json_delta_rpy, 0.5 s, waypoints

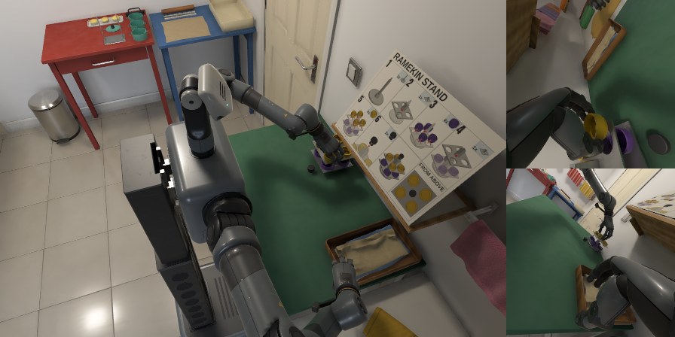R 378 -293 96, 21 18 -96, 39 89 25, 58, tips 17 10 124, 27 84 125, 6 84 124, -16 84 121. L 572 179 131, 40 15 -90, -33 94 1, 45, tips 17 -17 123, 26 -79 124, 6 -79 125, -15 -73 121. Base. Camera 5 -607 1148, 18 62 -77, 95 -30 -1

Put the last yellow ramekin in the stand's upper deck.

{"right": {"position": {"x": -0.2, "y": 0.0, "z": 0.1}, "thumb": {"thumb_x": 0.1, "thumb_y": -0.3, "thumb_z": 0.0}, "index": {"index_x": -0.4, "index_y": 0.2, "index_z": 0.0}, "middle": {"middle_x": 0.0, "middle_y": 0.2, "middle_z": 0.0}, "ring": {"ring_x": 0.3, "ring_y": 0.2, "ring_z": 0.0}}, "left": {"position": {"x": 8.1, "y": 21.9, "z": -0.3}, "rotation": {"roll": 0.1, "pitch": 0.1, "yaw": 0.7}, "grip": 0.32, "thumb": {"thumb_x": 1.0, "thumb_y": -8.9, "thumb_z": -1.0}, "index": {"index_x": 0.0, "index_y": 5.9, "index_z": -0.7}, "middle": {"middle_x": 0.0, "middle_y": 2.6, "middle_z": -0.3}, "ring": {"ring_x": -0.3, "ring_y": 0.1, "ring_z": 0.0}}}
